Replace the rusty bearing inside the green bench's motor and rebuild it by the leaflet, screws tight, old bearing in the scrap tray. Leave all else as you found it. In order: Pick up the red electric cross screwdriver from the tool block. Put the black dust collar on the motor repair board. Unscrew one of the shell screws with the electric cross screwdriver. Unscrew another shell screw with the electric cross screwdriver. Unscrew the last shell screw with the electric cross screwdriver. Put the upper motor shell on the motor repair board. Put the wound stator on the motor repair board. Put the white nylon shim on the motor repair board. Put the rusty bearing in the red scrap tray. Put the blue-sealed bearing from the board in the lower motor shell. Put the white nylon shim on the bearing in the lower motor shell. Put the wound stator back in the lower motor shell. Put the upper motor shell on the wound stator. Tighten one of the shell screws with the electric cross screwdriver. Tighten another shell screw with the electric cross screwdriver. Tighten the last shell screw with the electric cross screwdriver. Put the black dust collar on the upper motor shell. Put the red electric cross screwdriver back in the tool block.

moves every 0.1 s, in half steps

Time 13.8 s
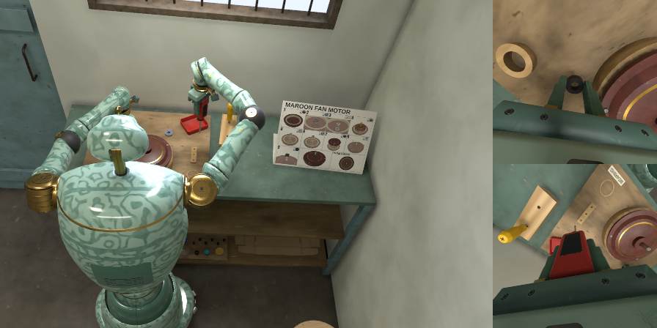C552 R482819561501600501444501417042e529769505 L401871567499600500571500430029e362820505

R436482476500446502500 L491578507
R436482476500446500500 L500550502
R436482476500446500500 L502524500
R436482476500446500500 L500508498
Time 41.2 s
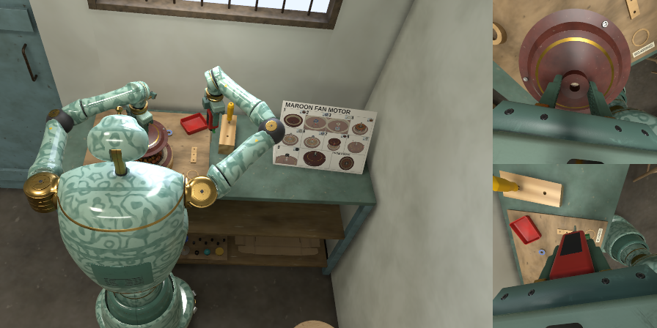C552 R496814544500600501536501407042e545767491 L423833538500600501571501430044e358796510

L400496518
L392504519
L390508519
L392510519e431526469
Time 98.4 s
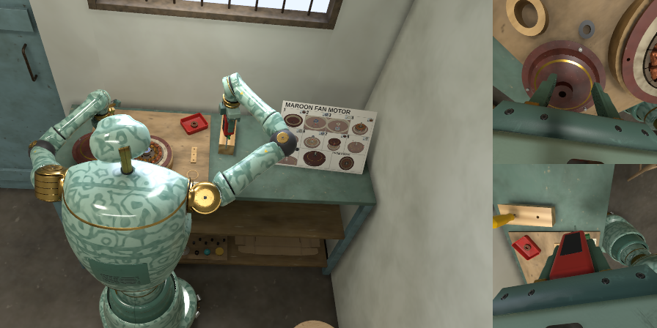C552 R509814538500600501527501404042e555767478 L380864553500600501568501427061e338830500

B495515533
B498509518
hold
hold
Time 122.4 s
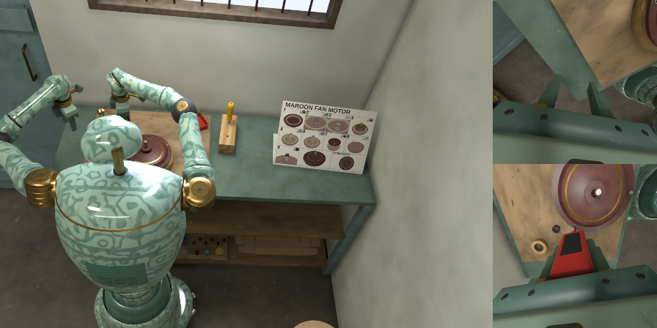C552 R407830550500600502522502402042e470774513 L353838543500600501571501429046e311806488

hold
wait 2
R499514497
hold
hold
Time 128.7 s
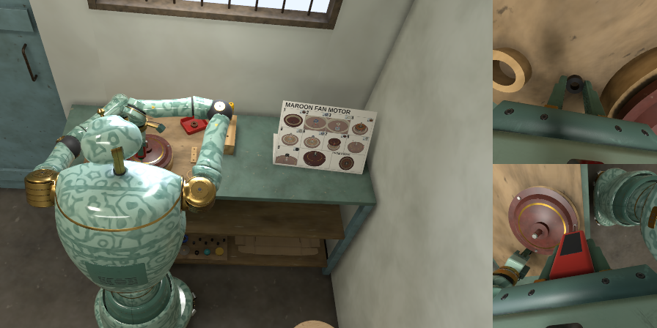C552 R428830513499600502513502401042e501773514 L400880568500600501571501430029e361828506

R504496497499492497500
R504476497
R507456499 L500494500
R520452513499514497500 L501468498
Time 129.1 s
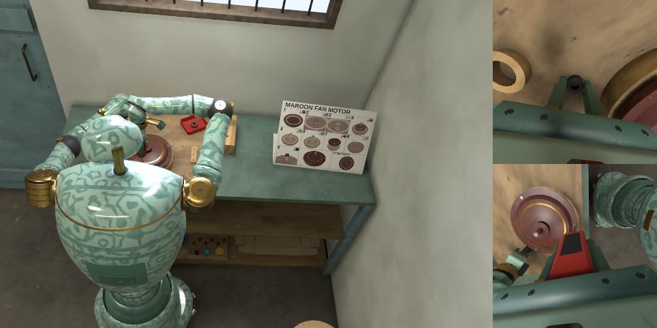C552 R429826513500600501517501401042e501770513 L400880568500600501571501430029e361827506

R539462529500530500500 L503436495
R563480544500542500500 L512412486
R579496555500548500500 L526402473
R588504560500550500500 L539404458
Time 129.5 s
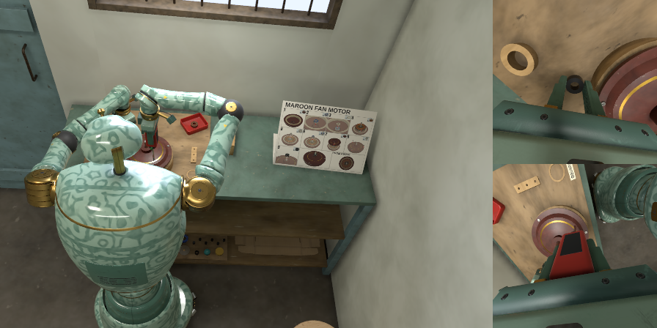C552 R441822522500600501489501401042e512768510 L403863565500600502571501430029e358822508

R588506560500552500500 L551416446
R587506562501552498500 L562432434
R587506562501552498500 L570444427
R587506562501552498500 L572452423
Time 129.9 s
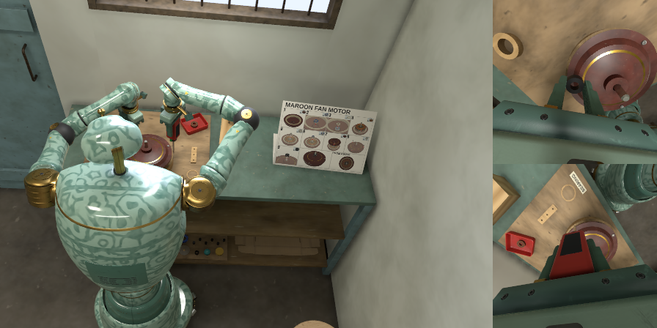C552 R460823535500600500452500412042e526771505 L415848552500600502571502430029e357814511

R587506562501552498500 L572458423
R585506561503552499500 L561476435
R585506561503552499500 L544496454e523498504
R587506562500552500500 L523504474
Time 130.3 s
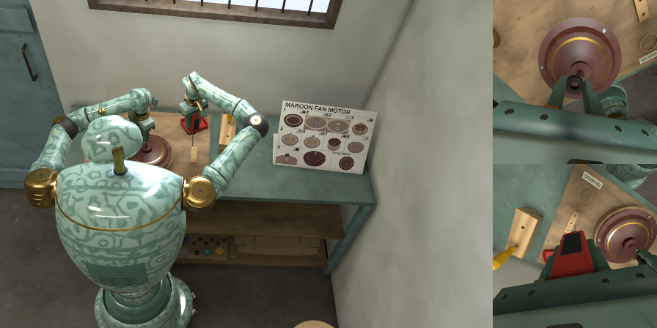C552 R479825548500600501423501437042e533773501 L427843539500600502571501430029e361808513

R586506564500552500500
R586504564501552498500 L502500497
R585506561501552498500
R585506561503552499500
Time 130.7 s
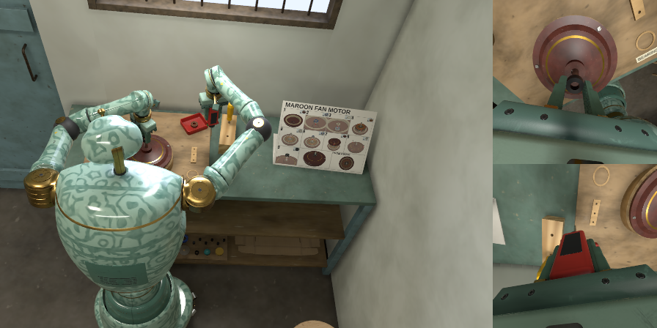C552 R498827561500600500404500471042e536776500 L428844538500600501571501430029e362809513

R583506560503550499500
R570512550501544498500
R552516538501534498500
R528510520501520498500
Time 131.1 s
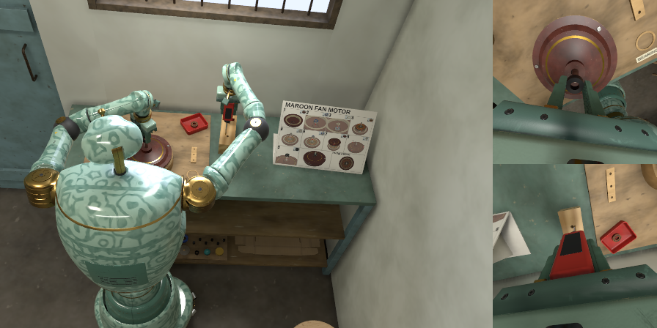C552 R513829571500600500400500503042e534778502 L428844538500600501571501430029e362809513

hold
hold
R498496499
hold
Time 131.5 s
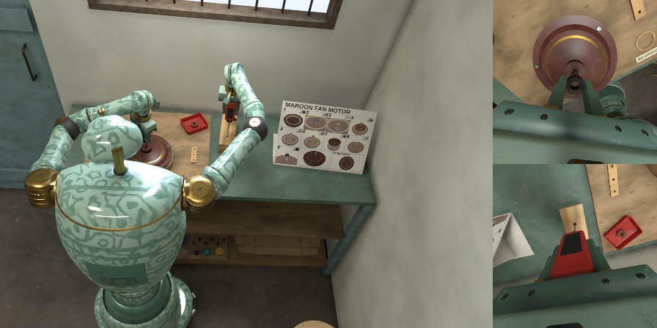C552 R514830572500600500400500506042e533779502 L428844538500600501571501430029e362809513

hold
hold
L499498497
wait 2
R500500496 L500502500
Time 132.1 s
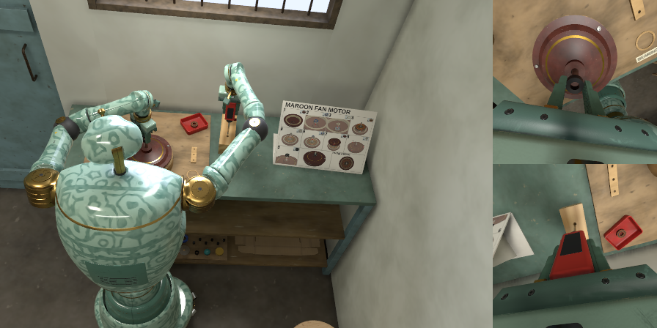C552 R514830572500600500400500505042e533779502 L428844538500600501571501430029e362809513

R499508493 L502506501
R499524493 L501514498
R499538497 L501522498
R501544498 L498526499
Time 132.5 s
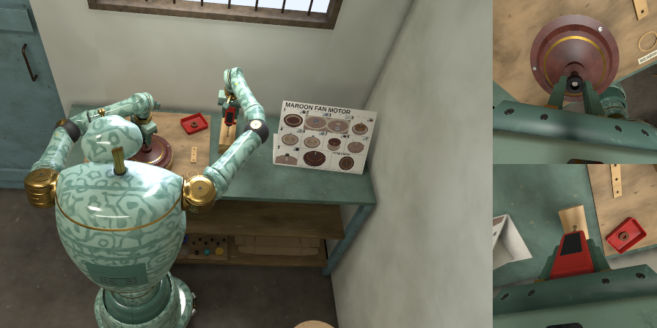C552 R514837571500600500400500505042e534781502 L428848538500600501571501430029e362811512

R501544498 L498526499
R499544497 L498526499
R499542497 L501526498
R498532499 L500524500
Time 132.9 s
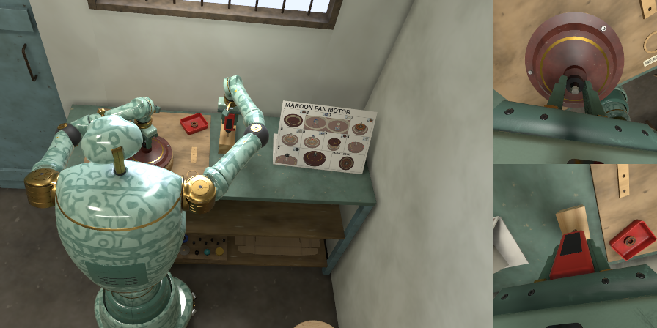C552 R514847571500600500400500505042e535787502 L428853538500600501571501430029e362816511

R498520499 L498518499
R499508497 L499510497
hold
hold
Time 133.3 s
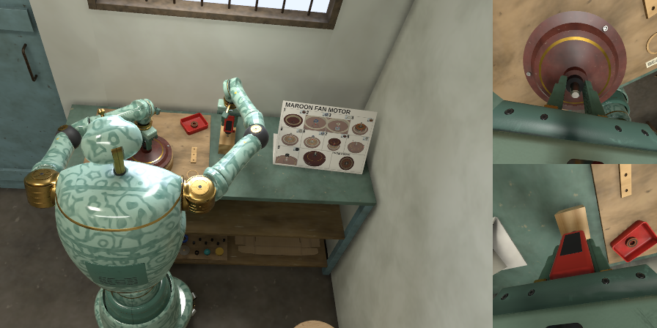C552 R514848571500600501400500505042e535788502 L428855538500600501571501430029e363817510

R500500500500500500500
hold
hold
R500498500 L500500500
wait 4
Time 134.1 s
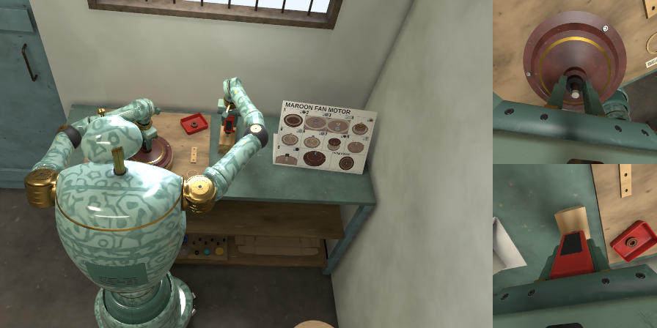C552 R514848571500600501400500505042e535788502 L428855538500600501571501430029e363817510

hold
hold
hold
R500496500500500500528 L500500500500500500513
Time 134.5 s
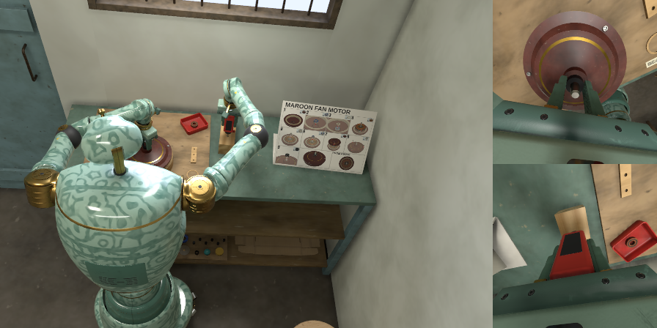C552 R514848572500600501400500505042e535788502 L428855538500600501571501430029e363817510

R500498500
hold
R499500497 L499498497
hold
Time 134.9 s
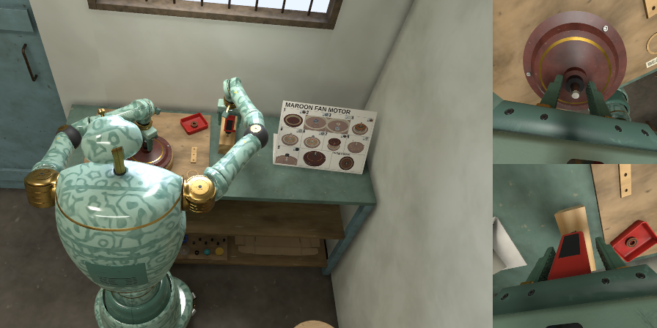C552 R514848572500600501400500505070e535788502 L428855538500600501571501430042e363817510

R501488498 L501486498
R501472498 L501470498
R499450497 L489450496
R499430497 L470432492
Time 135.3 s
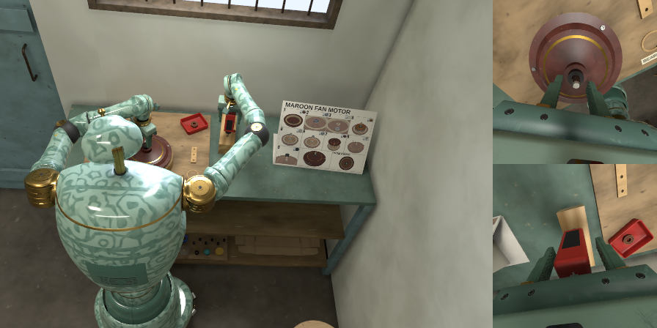C552 R514841571500600501400500506070e535785502 L427848538500600501571501430042e361812512

R498418499 L448432487
R498416499 L426446482e430464493
R494422490 L411460478
R489432475 L407468478500500500500
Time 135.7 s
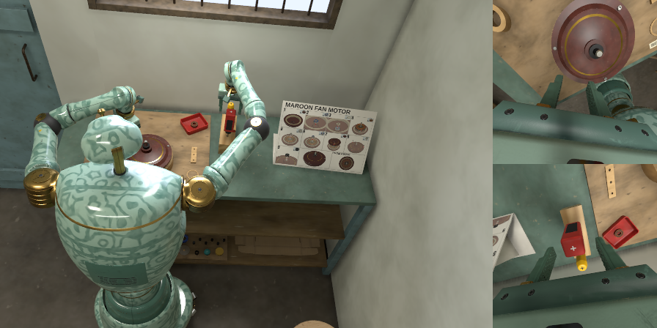C552 R513824570500600501400500505070e534777501 L411837534500600502571501430042e347804511

R484452466 L416480478
R485476464 L432492483
R489492474 L457500490
R496498486 L482502495
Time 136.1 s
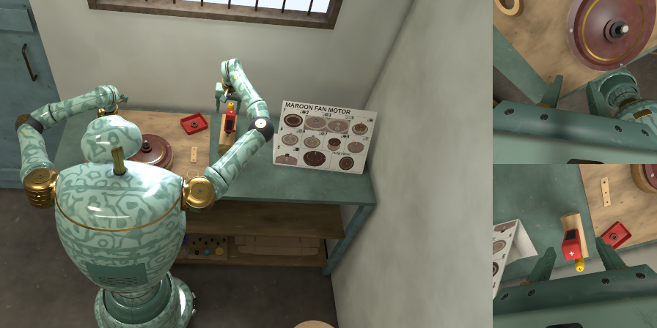C552 R511819564500600501400500505070e538773497 L399835532500600502571501430042e333801506

hold
hold
hold
L498498499
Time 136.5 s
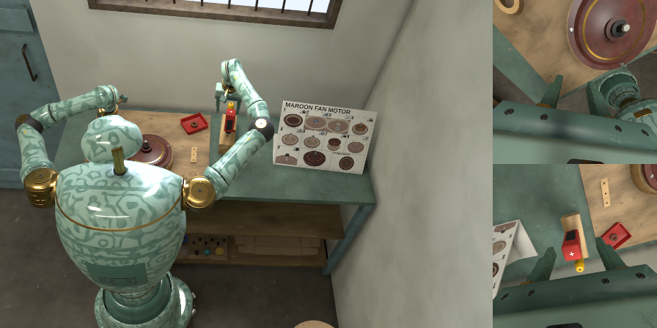C552 R511819564500600501400500506070e538773497 L399835532500600501571501430042e333801506

hold
hold
hold
hold
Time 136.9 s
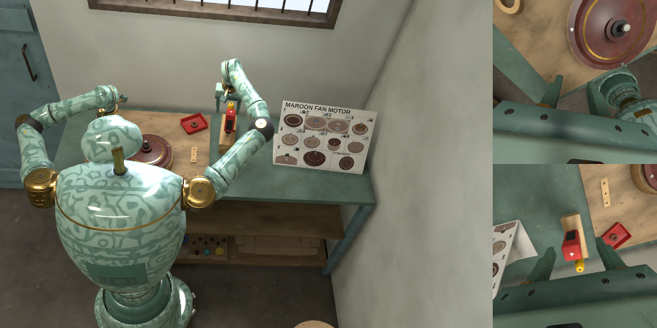C552 R511819564500600501400500506070e538773497 L398835532500600501571501430042e333801506

done
